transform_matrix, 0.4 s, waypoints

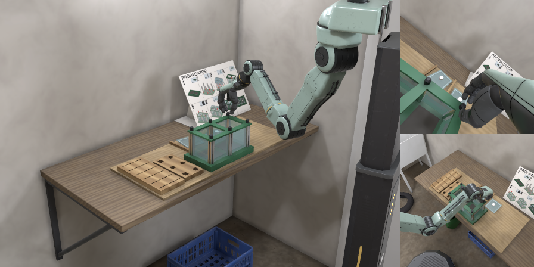R 634 -306 1050, 0 -2 -100, 97 -26 1, 24, tips 20 35 148, 31 78 150, 8 78 150, -13 49 79. Base. Camera -345 1640 1913, 46 -79 -41, -86 -50 0
matrix: 0.258 0.966 0.004 0.634 0.966 -0.258 -0.018 -0.306 -0.016 0.008 -1.000 1.050; gripper: 0.024; thumb: 0.020 0.035 0.148; index: 0.031 0.078 0.150; middle: 0.008 0.078 0.150; ring: -0.013 0.049 0.079
base: 0.000 0.000 0.000

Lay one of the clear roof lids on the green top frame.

matrix: 0.281 0.960 0.000 0.655 0.960 -0.281 -0.011 -0.348 -0.010 0.003 -1.000 1.043; gripper: 0.031; thumb: 0.020 0.031 0.148; index: 0.031 0.082 0.150; middle: 0.008 0.081 0.150
